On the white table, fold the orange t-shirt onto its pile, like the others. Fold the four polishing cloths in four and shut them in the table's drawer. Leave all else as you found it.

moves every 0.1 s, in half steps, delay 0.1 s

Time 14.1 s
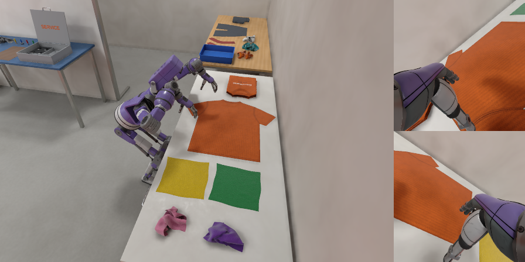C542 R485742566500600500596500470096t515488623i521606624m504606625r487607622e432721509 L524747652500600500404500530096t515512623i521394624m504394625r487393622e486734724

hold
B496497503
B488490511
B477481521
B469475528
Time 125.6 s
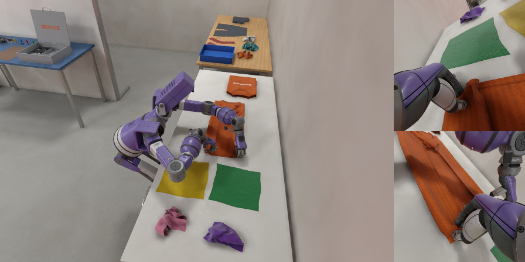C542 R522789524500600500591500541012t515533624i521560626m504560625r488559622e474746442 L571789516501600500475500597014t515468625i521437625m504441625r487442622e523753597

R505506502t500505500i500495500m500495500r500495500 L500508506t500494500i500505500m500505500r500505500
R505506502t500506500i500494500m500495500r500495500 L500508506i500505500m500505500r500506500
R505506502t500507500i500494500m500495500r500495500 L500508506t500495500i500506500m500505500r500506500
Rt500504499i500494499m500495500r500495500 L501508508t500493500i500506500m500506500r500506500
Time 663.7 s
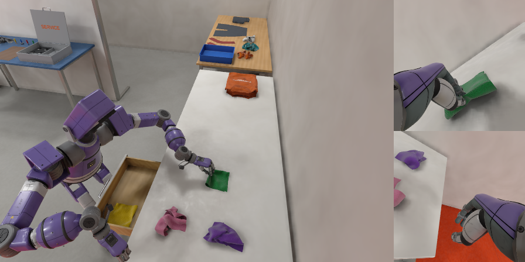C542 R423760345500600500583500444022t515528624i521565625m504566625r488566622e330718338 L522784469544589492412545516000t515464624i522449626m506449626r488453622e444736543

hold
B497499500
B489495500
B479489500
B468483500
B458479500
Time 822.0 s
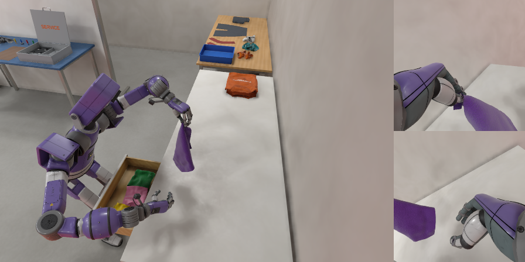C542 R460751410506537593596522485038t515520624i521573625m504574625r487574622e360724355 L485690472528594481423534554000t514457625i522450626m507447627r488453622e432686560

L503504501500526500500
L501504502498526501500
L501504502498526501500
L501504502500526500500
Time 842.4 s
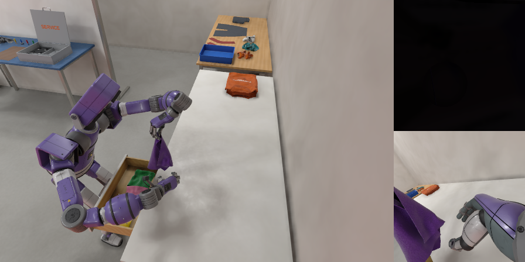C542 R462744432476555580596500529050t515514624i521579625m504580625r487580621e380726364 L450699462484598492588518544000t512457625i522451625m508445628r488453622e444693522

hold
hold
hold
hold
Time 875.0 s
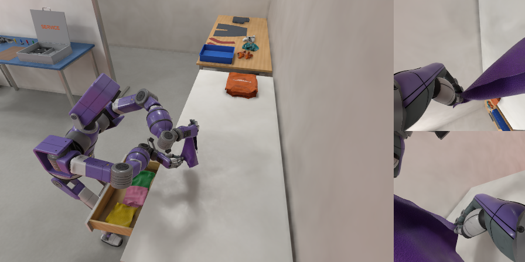C542 R479748466589523539540500408000t515543624i522549625m507549626r487547622e415710404 L492701483507524597400500507000t511455624i522451625m508444629r488453622e433672504

R496494482498480501500e484468463 L489502500496510501500
R498494482499480503500e484456468 L491502499496510501500
R499494481499482503500e482462468 L491500499494510500500
R499496481497482503500e479472461 L491500499492508503500
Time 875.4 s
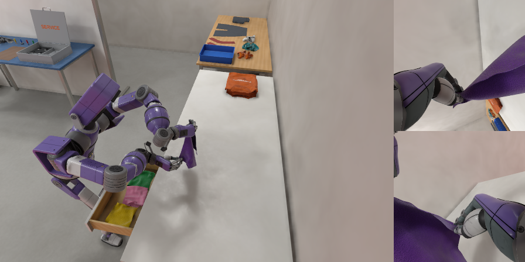C542 R477747463582525551553500415000t515543624i522549625m507549626r487547622e411703396 L491701483515527595401500515000t511455624i522451625m508444628r488453622e433670509

R499494481497480503500e476474458 L491500499491506503500
R499496479495480504500 L491504499491506503500e496492518
R501490480494480502500 L489496500490508502500
R499496481495480504500 L489502500491508503500
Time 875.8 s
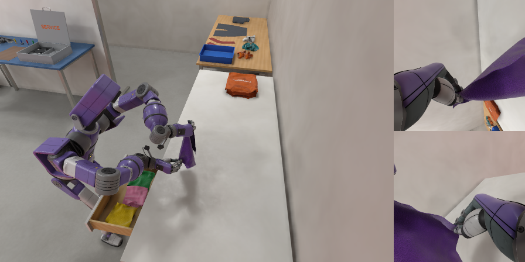C542 R477746459574528561564499423000t515543624i522549625m507549626r487547622e406698388 L489701482519534592402499521000t511455624i522451625m508445628r488453622e433668513

R499498481497480503500 L489504500491506503500
R501494480497480503500 L489502498490506502500
R501494478495480504500 L489502498490506502500
R499494479495482504500 L489502498491506503500
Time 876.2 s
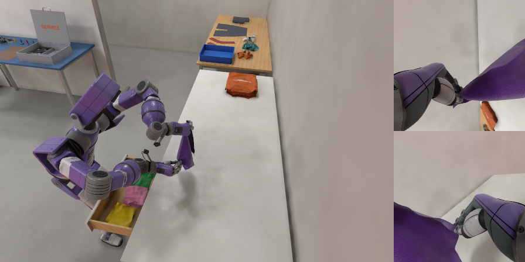C542 R477745455564531570574499433000t515543624i522549625m507549626r487547622e400694381 L486702482523540588403499526000t511456624i522451625m508445628r488453622e433667517

R501494480497482503500 L489502498489508504500
R501494480497480503500 L489502498489508504500
R501494480494480502500 L488502496491506503500
R501494478494480502500 L486502497490506502500
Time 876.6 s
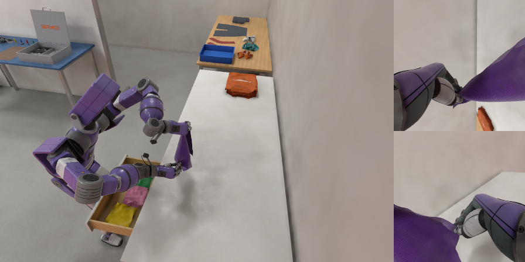C542 R476744451552535578583499444000t515543624i522549625m507549626r487547622e394692375 L484703481527548584405499531000t511456624i522451625m508445628r488453622e433667521

R501494478497480503500 L486504497490508502500
R501492480497480503500 L487504499491508503500
R502492482495480504500 L489504498491506503500
R502492482495482504500 L489504498491506503500
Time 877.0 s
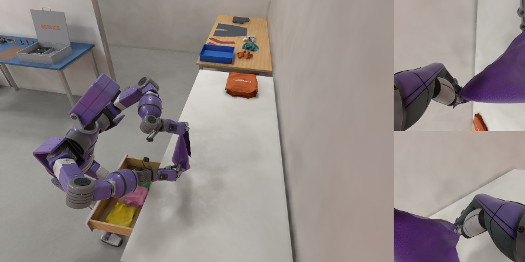C542 R476743447540538583590499457000t515543624i522549625m507549626r487547622e389692370 L481704480530554579407499536000t511456624i522451625m508445628r488453622e433667525

R501490480492484503500e485484493 L488504496487504505500
R499490481489488504500 L488504496485502506500
hold
hold
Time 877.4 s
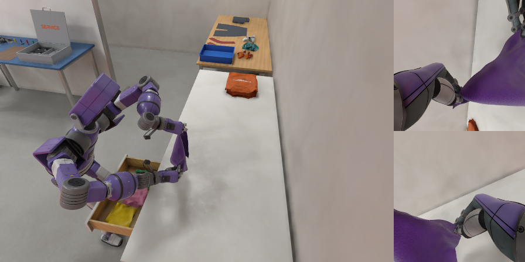C542 R476741443530545584594500466000t515543624i522549625m507549626r487547622e386688370 L479705479530562572408500539000t511456624i522452625m508445628r488453622e433667528

L500500500
R500500500
hold
hold
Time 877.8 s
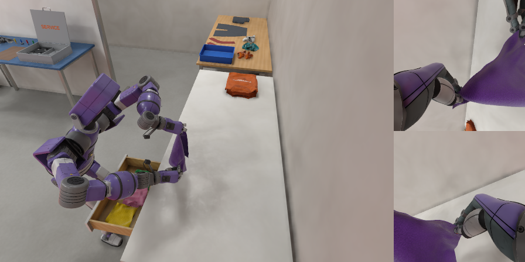C542 R476741443530545584594500466000t515543624i522549625m507549626r487547622e386688370 L479705479530562573408500539000t511456624i522452625m508445628r488453622e433667528

hold
R501494491492496501500 L495502498491498503500
R500488483486492503500 L488504496483498506500
R501484478482490504500 L486504497481500507500
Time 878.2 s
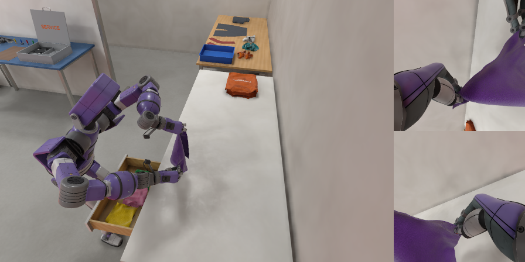C542 R476741442528548583595499468000t515543624i522549625m507549626r487547622e386685370 L478705479529565570407500538000t511456624i522452625m508445628r488453622e433668530

R501484478482490504500 L486506497481500507500
R501482478484490504500 L485508495481498507500e499502515
R501484478484492504500 L485508495482498509500
R501484478482492504500 L485506495482498509500
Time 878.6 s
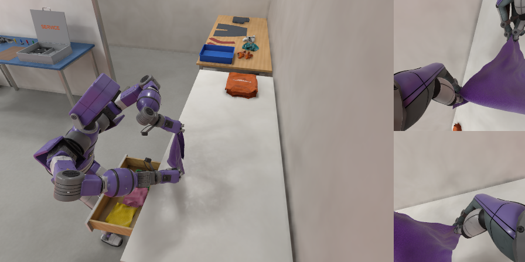C542 R475738437521558579597499475000t515543624i522549625m507549626r487547622e383678372 L475707478525576561407500537000t511456624i522452625m508445628r488453622e433669533

R501482480482490504500 L485508495481500507500
R502482482482490504500e492486503 L486508497481500507500
R502482482482490504500 L486508497482498509500
R502482482484492504500 L485508495482498509500
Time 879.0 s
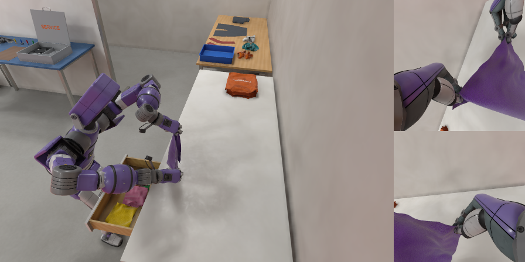C542 R475734433514568572598499482000t515543624i522549625m507549626r487547622e382675373 L471709477520584550407500537000t510455624i522452625m508444629r488453622e434671537

R501484485484492502500 L485510495481498507500
R501484487482490502500e497500499 L487508499481498507500
R500484489482490504500e500508496 L489508498481498507500
R500486489482494504500e501498502 L489508498481496505500
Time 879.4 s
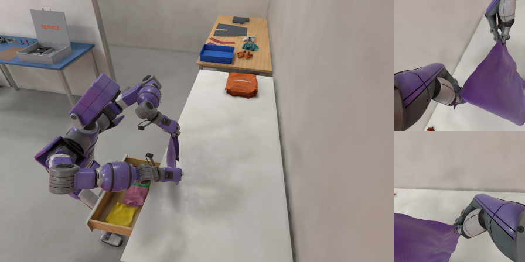C542 R475731429508577563599499489000t515543624i522549625m507549626r487547622e381674373 L468711475514591538406500535000t510455624i521453625m508443629r488453622e434673542

R501486491482496502500 L489508498482494502500
R502486493482496502500 L489510500482492502500
R500486494482496502500e502486510 L487510499482492502500
R499486492482496502500e501490508 L487510499482492502500i497519490
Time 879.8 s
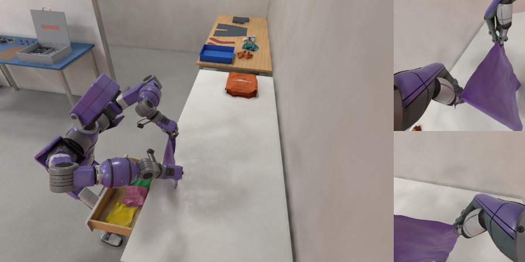C542 R475728427504585553600500492000t515543624i522549625m507549626r487547622e382671375 L465713474511596525405502531000t508453623i521454624m508443629r488453622e434676546

R499488492484498502500e502488510 L489508498484492502500t511468482
R500486494482496502500e504488511 L489510498482492502500
R500486496482496502500e505488513 L489508500482492502500
R500488496482496504500e505490513 L489510500482492502500
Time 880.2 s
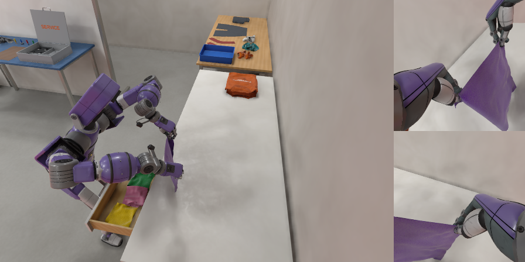C542 R475726425501591542600501494000t515543624i522549625m507549626r487547622e382669377 L463715473508599513403505525000t507452622i521456623m509442629r488453622e434678549

R500488496482498504500e505490513 L491510499482492502500
R500486496482496502500e507490512 L491508499482492502500
R500488496482496502500e506492511 L489510500484492502500
R501488497482496502500e507492512 L489510500483492500500t513471484
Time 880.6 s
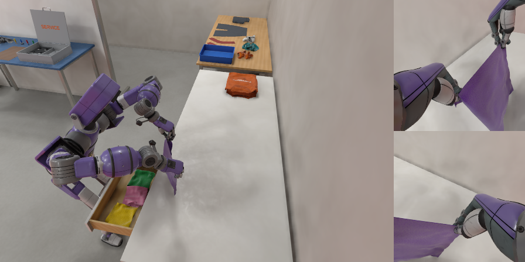C542 R475723424498596530600503496000t515543624i522550625m507549626r487547622e383667380 L461717473506600500402506518000t506450621i521456623m509442630r488453622e433681553

R501490497484498502500e507492512 L489510500481492501500m496520489
R499490498484498502500e506494511 L492510501484492502500
R500490500485498501500e506496511 L492508501486494503500
R500494500490498502500e507500506 L494506502490496502500
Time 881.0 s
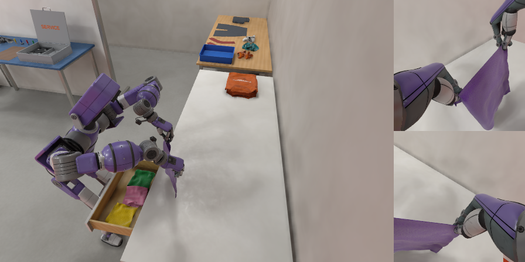C542 R475721423497598518600504498000t515543624i522549625m507549626r487547622e385665382 L459720472506599488401507512000t505449621i521456623m509441630r488453622e433684557

R502496499492498503500 L496504501492496501500
R501498497
hold
hold
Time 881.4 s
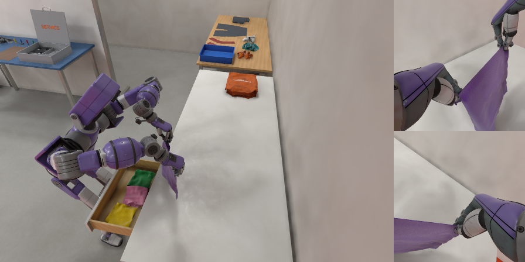C542 R475720423495599513600505499000t515543624i522549625m507549626r487547622e386665383 L458720472505598483401507509000t505449621i521456623m509441630r488453622e433685558

hold
hold
hold
hold
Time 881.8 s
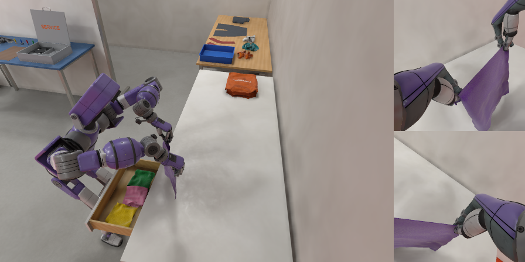C542 R475720423495599513600505499000t515543624i522549625m507549626r487547622e386665383 L458720472505598483401507509000t505449621i521456623m509442629r488453622e433685558

hold
hold
hold
hold
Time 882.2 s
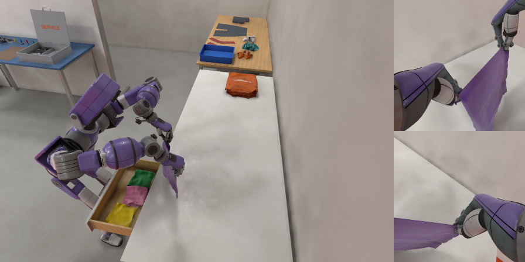C542 R475720423495599513600505499000t515543624i522549625m507549626r487547622e386665383 L458720472505598483401507509000t505449621i521456623m509442629r488453622e433685558

hold
hold
hold
hold
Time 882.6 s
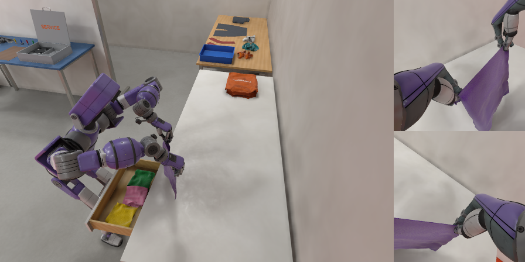C542 R475720423495599513600505499000t515543624i522549625m507549626r487547622e386665383 L458720472505598483401507509000t505449621i521456623m509442629r488453622e433685558

hold
hold
hold
hold
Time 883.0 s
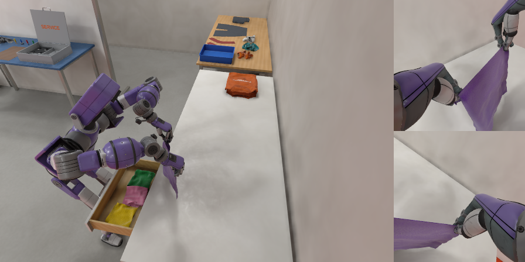C542 R475720423495599513600505499000t515543624i522549625m507549626r487547622e386665383 L458720472505598483401507509000t505449621i521456623m509442629r488453622e433685558

hold
hold
hold
hold
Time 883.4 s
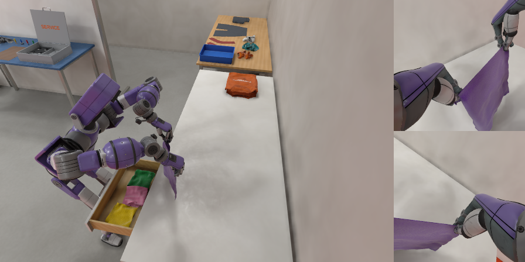C542 R475720423495599513600505499000t515543624i522549625m507549626r487547622e386665383 L458720472505598483401507509000t505449621i521456623m509442629r488453622e433685558

hold
hold
hold
hold
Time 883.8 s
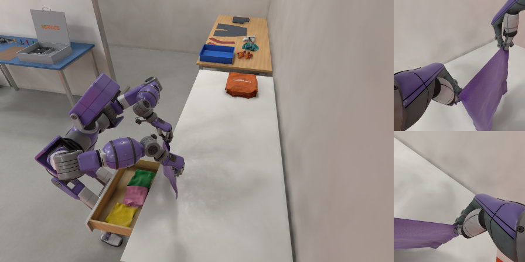C542 R475720423495599513600505499000t515543624i522549625m507549626r487547622e386665383 L458720472505598483401507509000t505449621i521456623m509442629r488453622e433685558

hold
hold
hold
hold
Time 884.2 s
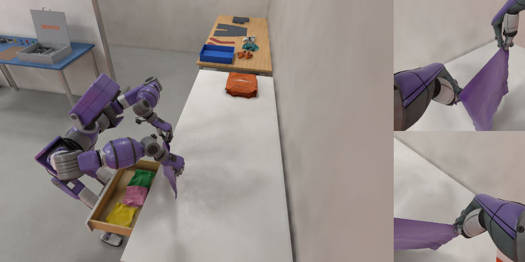C542 R475720423495599513600505499000t515543624i522549625m507549626r487547622e386665383 L458720472505598483401507509000t505449621i521456623m509442629r488453622e433685558

hold
hold
hold
hold
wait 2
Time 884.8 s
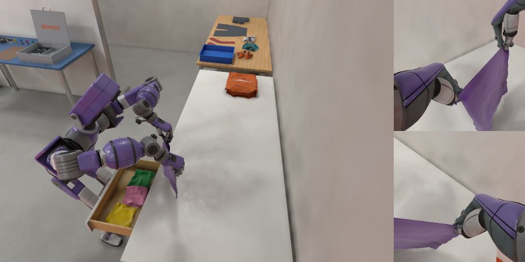C542 R475720423495599513600505499000t515543624i522549625m507549626r487547622e386665383 L458720472505598483401507509000t505449621i521456623m509442629r488453622e433685558

hold
hold
Re502510493 L501502502502498499500
R502502499 L501502502502496499500
R502504499e504514492 L501502502501492502500
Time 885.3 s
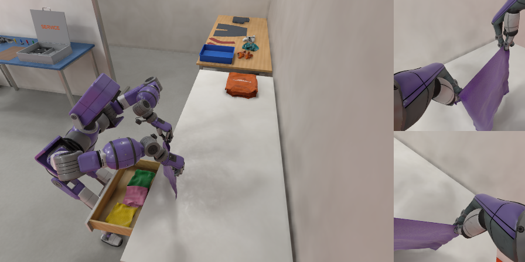C542 R475721423495599513600505499000t515543624i522549625m507549626r487547622e386667382 L458721472506599484401507508000t505449621i521456623m509442629r488453622e433685557

R502504499e504514492 L503504503501488502500e501490491
R502506499e505514492 L503504503503486503500
R504506499e506512493 L503504501503484503500
R504508499e504512494 L503506501503484503500
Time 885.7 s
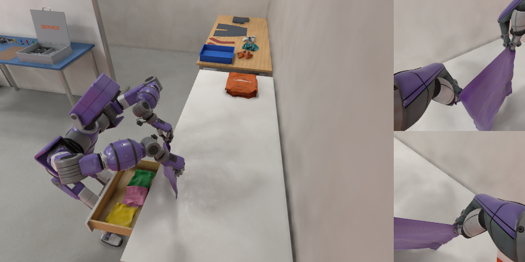C542 R476721423495599513600505499000t515543624i522549625m507549626r487547622e387669381 L459721472505599485400505498000t505449621i521456623m509442629r488453622e433682554

R504508500e504514494 L504506500503484501500
R504506500e504514494 L503504503503484501500
R504504499499500498500e504514494 L503504501501484504500
R502506499e504514494 L503506501501482504500
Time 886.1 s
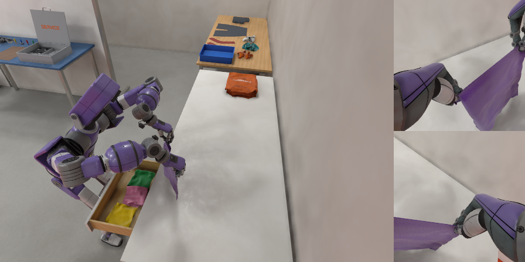C542 R476723423496599513600505499000t515543624i522549625m507549626r487547622e388672380 L459723472505599488401503486000t505448620i521457623m509442629r488453622e435681551

R503506501e504514494 L503506501503482503500
R504506500 L504504500503484501500
R504506500 L505506502501484502500
R503506501 L503506503501484504500
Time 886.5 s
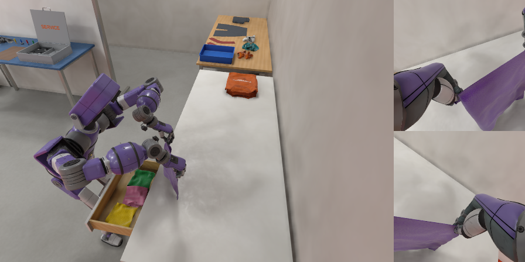C542 R477724423496599513600504499000t515543624i522549625m507549626r487547622e389674379 L460724473505599490404502473000t504448620i521457623m509442629r488453622e436681547

R503506501 L503506503503484503500
R504506500 L503506501503482503500
R504506500 L502506499501482502500
R504506500 L504506500501484502500e500490483
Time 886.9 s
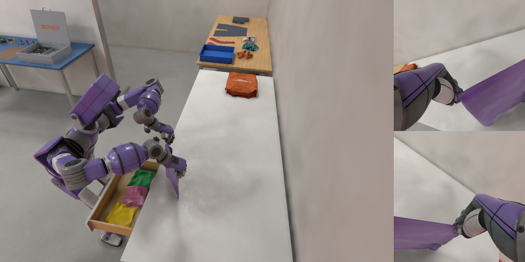C542 R478725424496599513600504499000t515543624i522549625m507549626r487547622e390675380 L461725473504600492408500461000t504447620i521458623m509441629r488453622e437680543

R503506501 L503506501501484504500
R502504499 L503504501501486504500e497484486
R502504499 L503504501503486501500
L503502501502490499500
